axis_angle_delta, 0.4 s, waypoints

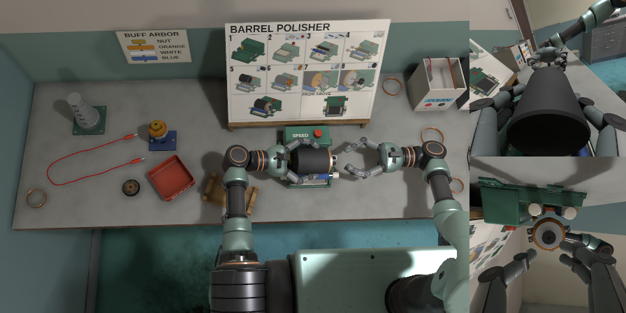R 470 -92 98, 0 100 0, -99 0 -15, 34, tips 0 -25 145, 12 25 146, -12 25 147. L 469 13 89, 7 -97 -25, -96 0 -28, 66, tips 0 44 145, 12 -40 146, -12 -39 146. Base. Camera 29 243 1256, 37 0 -93, -3 -100 -1

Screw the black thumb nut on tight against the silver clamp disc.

right position: 0.0 -1.6 0.0; rotation: 0.66 -0.67 0.34 0.1; gripper: 3.4; thumb: 0.0 0.1 0.0; index: 0.0 0.0 0.0; middle: 0.0 0.0 -0.1
left position: 0.0 0.0 -1.4; rotation: -0.28 -0.94 0.19 0.6; gripper: 5.2; thumb: 0.0 -3.4 -0.8; index: 0.0 2.8 -0.6; middle: 0.0 2.8 -0.7
base: 0.0 0.0 0.0
